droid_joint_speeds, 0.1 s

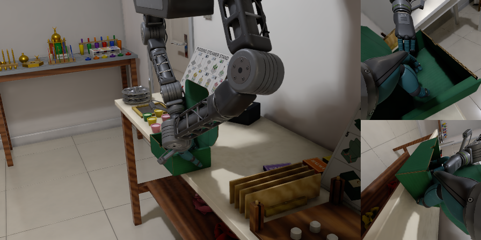R joints -7 43 -104 96 -82 -52 52, 9 -104 827, 61 -7 -79, 9 100 -2, 11, tips 15 41 124, 21 67 125, 4 67 125, -13 67 121. L joints 8 40 -102 104 -9 -26 14, 3 36 817, 0 0 -100, 4 100 0, 60, tips 15 -10 124, 21 -84 125, 4 -84 125, -13 -85 122. Torso joints 592. Base. Camera -488 -1181 1427, 35 87 -35, 92 -40 -5

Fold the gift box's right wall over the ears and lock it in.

[-0.02, 0.05, 0.13, 0.24, 0.58, 0.11, -0.32, 0.77, -0.003, -0.072, 0.000, 0.000, 0.025, 0.000, 0.000, 0.031, 0.001, 0.000, 0.025, 0.000, 0.00, 0.00, 0.00, 0.00, 0.00, 0.00, 0.00, 0.38, 0.000, 0.000, 0.000, 0.000, 0.000, 0.000, 0.000, 0.000, 0.000, 0.000, 0.000, 0.000, 0.000, 0.000, 0.000, 0.00]
